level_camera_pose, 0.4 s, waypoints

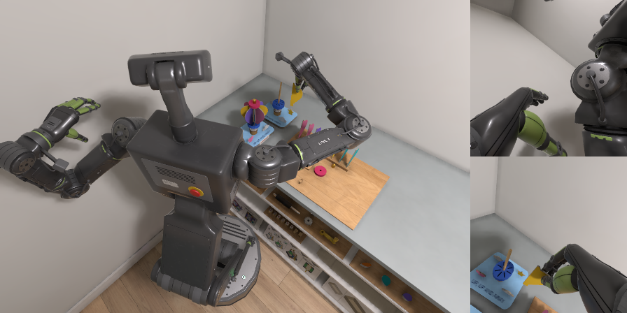R 258 651 882, -6 99 12, 63 -5 78, 0, tips 15 39 125, 24 54 126, 6 55 125, -10 41 62, -21 39 57. L -480 506 546, 9 71 69, -41 66 -63, 96, tips 15 12 123, 21 -106 124, 4 -106 125, -13 -107 122, -28 -104 102. Base. Camera 879, -3 79 62, 100 4 0
R564663470494599512563495578000t500500500i500500500m500500500r500500500l500500500 L380626387509571569459566437096t500500500i500500500m500500500r500500500l500500500 B500500500

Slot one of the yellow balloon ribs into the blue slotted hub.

R558669480495599512567494574000t501505499i500498499m500498499r500499501l500500501 L380626387509572569459566437096
